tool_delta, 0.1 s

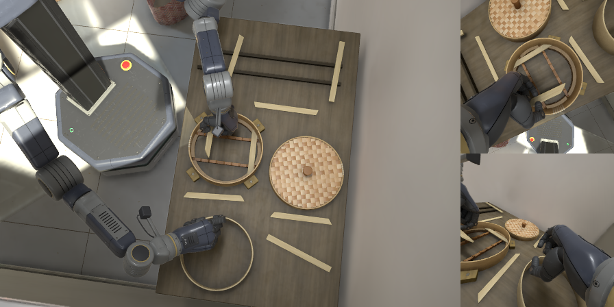R -65 1325 120, 30 86 41, 92 -37 10, 11, tips 17 28 107, 17 66 107, 6 43 74, -10 40 66, -22 39 60. L -72 1379 373, -59 80 -13, -81 -58 11, 5, tips 18 -32 106, 18 -60 108, 6 -43 69, -9 -41 61, -21 -40 55. Base. Camera 1463, -1 98 22, 100 1 0

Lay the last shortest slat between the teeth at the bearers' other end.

R500500500500500500499t500500500i500500500m500500500r500500500l500500500 L518515522493500498498t500499499i500502499m500500501r500500500l500501500 B500500500
